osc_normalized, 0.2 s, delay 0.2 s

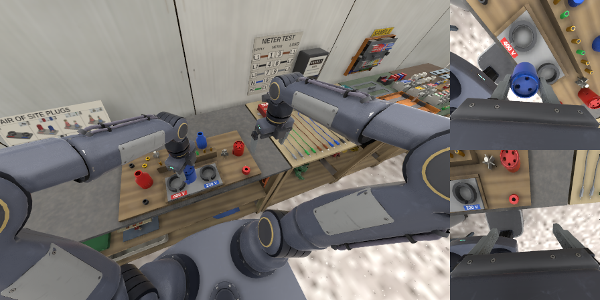R 330 -299 250, 0 0 -100, 0 -100 0, 110. L 366 9 183, 0 1 -100, 75 -66 0, 54. Base. Camera 43 -27 678, 58 -21 -78, -34 -94 0

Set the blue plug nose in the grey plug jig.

[0.000, -0.002, 0.000, 0.000, 0.000, 0.000, -1.00, 0.096, -0.170, -0.132, 0.002, 0.000, 0.201, 0.19, 0.000, 0.000, 0.000]
